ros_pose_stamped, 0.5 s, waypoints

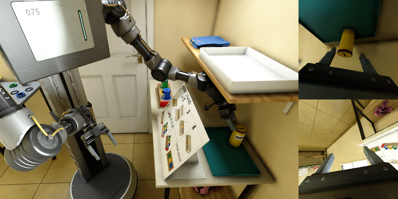R 277 -16 95, 77 5 -64, -7 100 0, 91. L 647 522 131, 58 15 -80, -26 97 -1, 74. Base. Camera 741 -204 700, -57 59 -57, 73 69 -1
right_pose: {position: {x: 0.2774, y: -0.0162, z: 0.0948}, orientation: {x: -0.030, y: 0.904, z: 0.016, w: 0.426}}
right_gripper: {position: 0.0911}
left_pose: {position: {x: 0.6472, y: 0.5221, z: 0.1312}, orientation: {x: -0.124, y: 0.942, z: 0.038, w: 0.311}}
left_gripper: {position: 0.0738}
base: {forward: 0.0000, left: 0.0000, turn_left: 0.000}

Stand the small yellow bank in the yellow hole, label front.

right_pose: {position: {x: 0.2779, y: -0.0165, z: 0.0948}, orientation: {x: -0.030, y: 0.904, z: 0.016, w: 0.426}}
left_pose: {position: {x: 0.6911, y: 0.5252, z: 0.0952}, orientation: {x: -0.129, y: 0.943, z: 0.045, w: 0.304}}
left_gripper: {position: 0.0647}
base: {forward: -0.0002, left: 0.0001, turn_left: 0.000}
